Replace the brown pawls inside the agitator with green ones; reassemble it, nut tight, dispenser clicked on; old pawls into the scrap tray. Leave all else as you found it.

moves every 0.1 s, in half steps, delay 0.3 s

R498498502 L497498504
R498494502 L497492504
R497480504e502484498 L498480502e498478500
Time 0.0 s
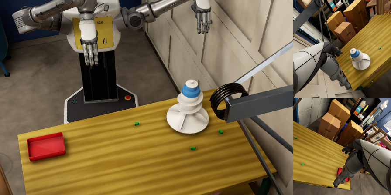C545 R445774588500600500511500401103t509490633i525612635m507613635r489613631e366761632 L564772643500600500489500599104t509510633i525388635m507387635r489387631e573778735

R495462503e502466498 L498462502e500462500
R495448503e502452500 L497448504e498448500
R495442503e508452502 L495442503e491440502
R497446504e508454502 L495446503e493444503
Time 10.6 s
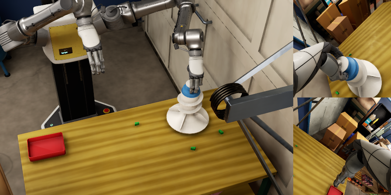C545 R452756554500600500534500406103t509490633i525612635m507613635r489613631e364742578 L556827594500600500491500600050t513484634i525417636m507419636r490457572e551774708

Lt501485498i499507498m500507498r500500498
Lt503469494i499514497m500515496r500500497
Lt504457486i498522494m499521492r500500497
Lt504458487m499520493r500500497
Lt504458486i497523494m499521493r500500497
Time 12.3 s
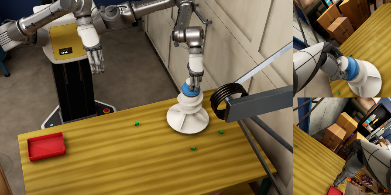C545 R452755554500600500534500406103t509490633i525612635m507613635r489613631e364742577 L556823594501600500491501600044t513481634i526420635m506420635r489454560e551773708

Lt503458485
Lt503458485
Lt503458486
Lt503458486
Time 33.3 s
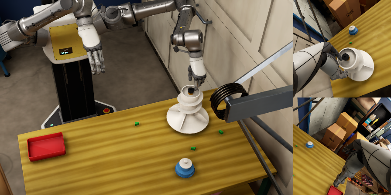C545 R452756554500600500534500406103t509490633i525612635m507613635r489613631e364742578 L558830603493598520466479592026t514477634i515418636m507453580r489456571e552778705

L468498496500512500500i501502500
L472500484500512500500i501500500
L480498480500512500500i501499500
L491498476500510502500i500497500
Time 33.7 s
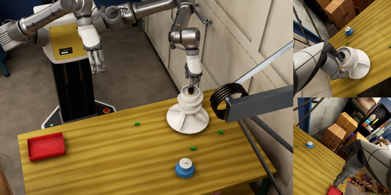C545 R452755554500600500534500406103t509490633i525612635m507613635r489613631e364742577 L553830605496598520475479595023t514478634i516424635m507453580r489456571e552776708

L497498473500510502500i500496500
L507498475500510500500i499495501e505508466
L517498477500512498500i499493501e503506472
L525498485500510498500i498493501
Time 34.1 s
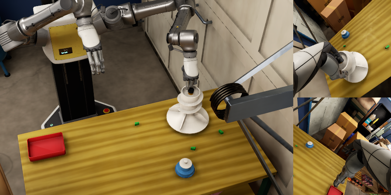C545 R452756554500600500534500406103t509490633i525612635m507613635r489613631e364742577 L550830601496598521482479596021t514477634i517427634m507453580r489456571e552778705

L530498492500510500500i498494501
L522500500i498497501
hold
L499496504i499501500
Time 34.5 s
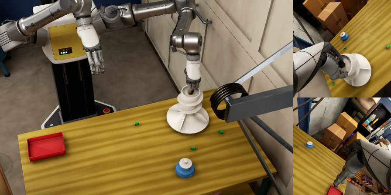C545 R451756554500600500534500406103t509490633i525612635m507613635r489613631e364742577 L555830596498598521490479597025t514477634i516419636m507453580r489456571e553779699

Li499503499
L498498502498502498500t500498500i500503499
L498504498488510498500t501496500i501504499
L499508496478518500500i501502500
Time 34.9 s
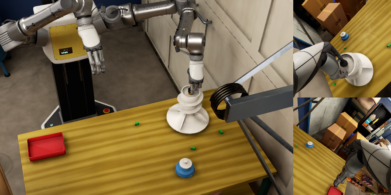C545 R452755554500600500534500406103t509490633i525612635m507613635r489613631e364742577 L556830596498598521491479597026t514477634i516417636m507453580r489456571e553779699

L499510496471524500500t500496500
L498508498471524500500t501497500
L498504500482516500500t501497500
L498500500t501497500
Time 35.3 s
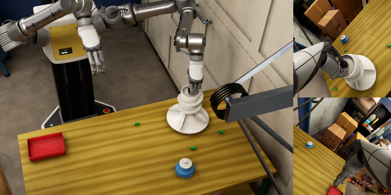C545 R452756554500600500534500406103t509490633i525612635m507613635r489613631e364742577 L556832595500600509502491600021t515473634i516419636m507453580r489456571e553779704

Lt501497500
Lt501497500
Lt500499499i500504499
Lt500495499i500508499m500500498r500500498
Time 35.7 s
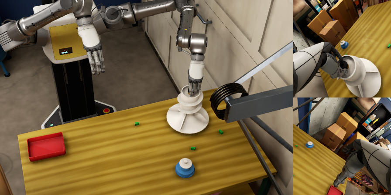C545 R452756554500600500534500406103t509490633i525612635m507613635r489613631e364742577 L556833594500600501509499600018t515470634i516419636m507453580r489456571e553779707

Lt501490498i501512498m500500496r500500497
Lt500490498r500500497
Lt501489498i501507499m500500497r500500497
Lt501489498i501507499m500500497r500500497
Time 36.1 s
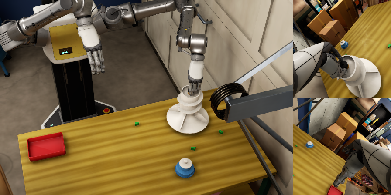C545 R452756554500600500534500406103t509490633i525612635m507613635r489613631e364742577 L556833594500600501509499600013t515469634i517427635m507453578r489456569e553779707

L496496499498498500500t501489497m500500497r500500497
L496496499498488500500t501489497m500500497r500499497
L496496501500478500500t501489497m500500497r500499497
L496494501500472500500t501489497m500500497r500499497
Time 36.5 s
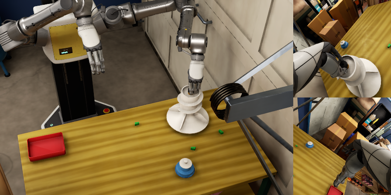C545 R452756554500600500534500406103t509490633i525612635m507613635r489613631e364742577 L556833594500600500509500600011t515468634i517428635m507453574r489456565e553779707

L498494500500472500500t501489497m500500497
L496492499500470500500t501489497m500499497r500499498
L496492499500470500500
L496490499498470498500
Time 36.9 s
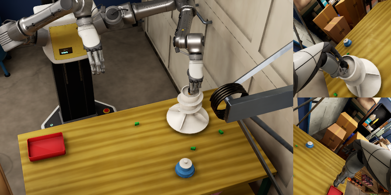C545 R452756554500600500534500406103t509490633i525612635m507613635r489613631e364742577 L556833594500600500494500600011t515468634i517428635m507453570r489455562e552779708

L498490500498470498500t501488497r500499499
L498490500498480498500t501488497
Lt501488497
hold
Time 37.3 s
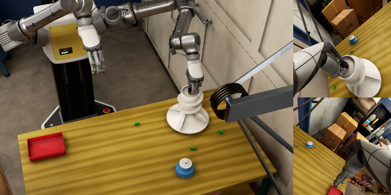C545 R452756554500600500534500406103t509490633i525612635m507613635r489613631e364742577 L556833594500600500471500596012t515469634i517429635m507452568r489454560e552779708

hold
L498498502500500500500
hold
hold
hold
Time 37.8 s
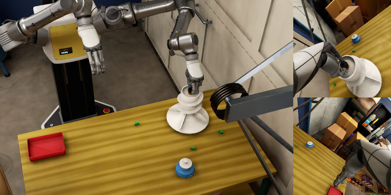C545 R452756554500600500534500406103t509490633i525612635m507613635r489613631e364742577 L556833594500600500468500595012t515468634i517429635m507452568r489453560e552779708

hold
L498498502
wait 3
L498492500t501491498i500505499
L498488500500498500500t501497499i500502499
Lt500501500i500499500
L496490499
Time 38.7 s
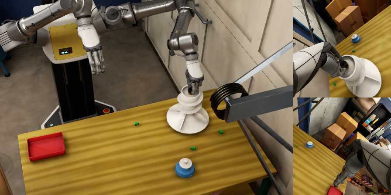C545 R452756554500600500534500406103t509490633i525612635m507613635r489613631e364742577 L556833595500600500468500595012t516468634i517428635m507452568r489453560e552779708

Li500499500
Lt500500499i500498500
Lt500502499i500497500
L498498502502500500500t499506499i500494500m500501503r500501503
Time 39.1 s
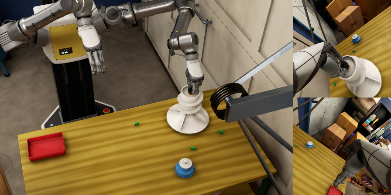C545 R452756554500600500534500406103t509490633i525612635m507613635r489613631e364742577 L556832594500600500467500595015t515471635i517427635m507452568r489453560e552779708

L498496502513500505500t499507500m500501506r500503506
L497494504527500509500t499505500i499498500m500500506r500503507
L495492503529502510500m500500507r500502507
L495492505523502507500m500500506r500500505
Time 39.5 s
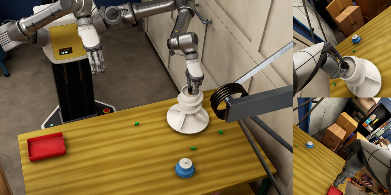C545 R452756554500600500534500406103t509490633i525612635m507613635r489613631e364742577 L556831594500600502467498594021t515474634i517422635m507452570r489454562e553779706

L504494513514504503500
L512494523504506501500m500500503r500500502
L514496531500506500500i500501500
L510496534500506500500i500504500
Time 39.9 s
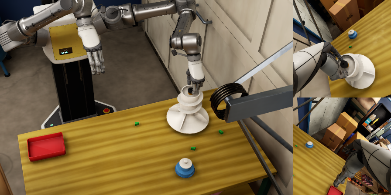C545 R452756554500600500534500406103t509490633i525612635m507613635r489613631e364742577 L556831596494598519469480593025t514478634i516421635m507453578r489457570e553780699

L500498533500506500500
L488498530500508500500i501507500
L479498524500508500500i501507500
L472498517500508500500
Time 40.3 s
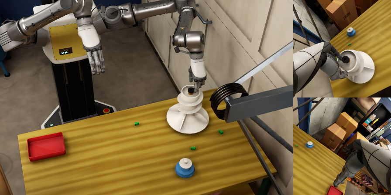C545 R452756554500600500534500406103t509490633i525612635m507613635r489613631e364742577 L559830601495598520473479594026t514478634i515417635m507453580r489457571e553778705

L468498508500508500500i502504500
L468498498500508500500
L472498486500508500500i501499500
L478498479502508500500i499497500
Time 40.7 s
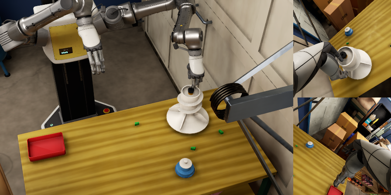C545 R452755554500600500534500406103t509490633i525612635m507613635r489613631e364742577 L556830605496598520477479595023t514478634i516424635m507453580r489457571e552777709

L487498475500508500500i499495500
L495498473500508500500i499495500
L507498475500508500500i499495500
L517498477500506500500i499493501
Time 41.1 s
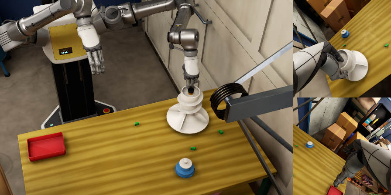C545 R452756554500600500534500406103t509490633i525612635m507613635r489613631e364742577 L551830602497598521483479596023t514478634i517425635m507453580r489457571e553778705

L526498483500506500500
L530498492500506500500i498494501
L520498500i498497500
hold
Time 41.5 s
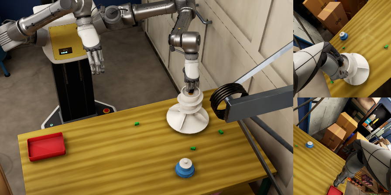C545 R451756554500600500534500406103t509490633i525612635m507613635r489613631e364742577 L552830597498598521489479597024t514478634i517422635m507453580r489457571e553780699

L498496502498500498500i499501500
L498496502i499503500
Li500504500
Li500505500
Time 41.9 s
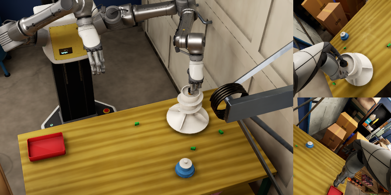C545 R452756554500600500534500406103t509490633i525612635m507613635r489613631e364742577 L556830596498598521491479597027t514478634i516416636m507453580r489457571e554781699

Li500505499
L498498502494506499500t500498500i500503499
L498502500484516499500t501497501i501502500
L498506500476524499500i501501500
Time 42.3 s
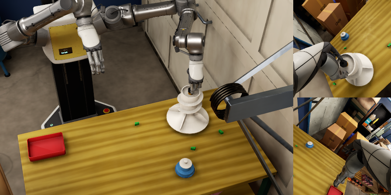C545 R452756554500600500534500406103t509490633i525612635m507613635r489613631e364742577 L556830596499598521491479597026t514478634i515418636m507453580r489457571e553781699

L498508500471526500500t501497500
L498506498475520501500t501496500
L499504496485512501500t501495500
L499504496
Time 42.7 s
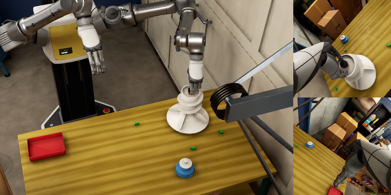C545 R452755554500600500534500406103t509490633i525612635m507613635r489613631e364742577 L556831595501600509503491600023t514475634i516420636m507453580r489457571e553780705

Lt501496500
Lt500501500i500501500
Lt500496499i500505499m500500499r500500499
Lt501492498i501509499m500500496r500500497
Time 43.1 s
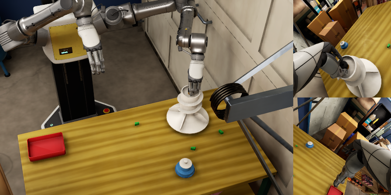C545 R452756554500600500534500406103t509490633i525612635m507613635r489613631e364742577 L556833594501600500511500599018t515471634i516420635m507453580r489457571e553780707

Lt501489497i501511498r500500497
Lt501490498m500500496r500500497
Lt501489498i501506499m500500497r500500497
L496496499t501489498m500500497r500500497
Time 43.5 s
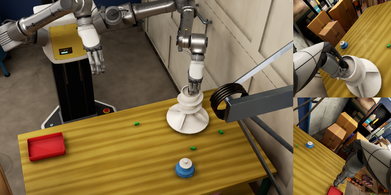C545 R452756554500600500534500406103t509490633i525612635m507613635r489613631e364742577 L557833594501600500511500599012t515469634i517428634m507453577r489457569e553780707

Lt501489497m500500497r500500497
Lt501489497m500500497r500499497
L496496499500494500500t501489497m500500497r500499497
L496494499500484500500t501489497m500500497r500499497
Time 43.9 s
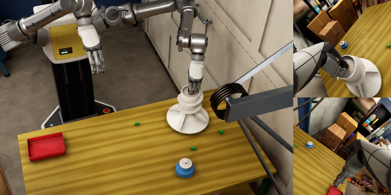C545 R452756554500600500534500406103t509490633i525612635m507613635r489613631e364742577 L557833594501600500511500599011t515468634i517428635m507453574r489457565e553780707

L496494499500476500500t501489497m500500497r500499498
L496492499498472500500t501489497m500499498
L496492499498470500500t501489497r500498499
L496490499498470500500t501489497m500499499
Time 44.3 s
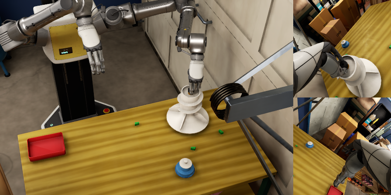C545 R452756554500600500534500406103t509490633i525612635m507613635r489613631e364742577 L557833594500600501504499600011t516468634i518428635m507453570r489456562e553780707

L496490499500470500500t501489497
L496490499500470498500t501489497
L496488499498474498500t501489497
Lt501489497
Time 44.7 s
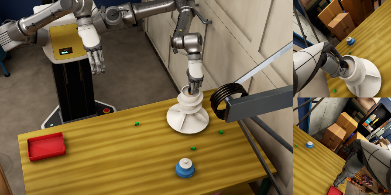C545 R452756554500600500534500406103t509490633i525612635m507613635r489613631e364742577 L556832594500600500481499598012t515468634i518428635m507451568r489453560e553780708

Lt501489497
Lt501489497
Lt501489497
L496496501t501489497
